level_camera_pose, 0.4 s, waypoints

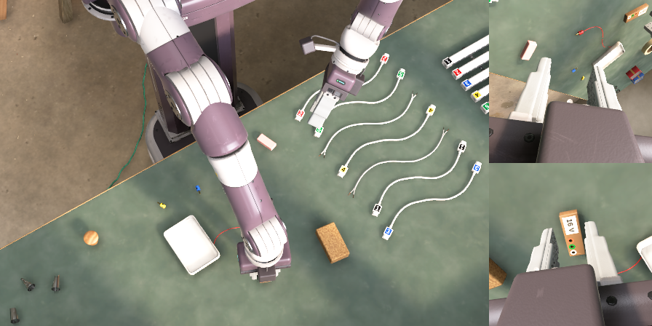R 13 1369 385, 1 100 0, -99 0 -14, 31. L 123 1264 676, -40 80 -45, -16 -54 -82, 42. Camera 2270, -2 91 41, 100 2 0
R503842346501600500401500486031 L531816419460580455484446418042

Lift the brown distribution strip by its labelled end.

R504852346 L530816418460581456480446418042
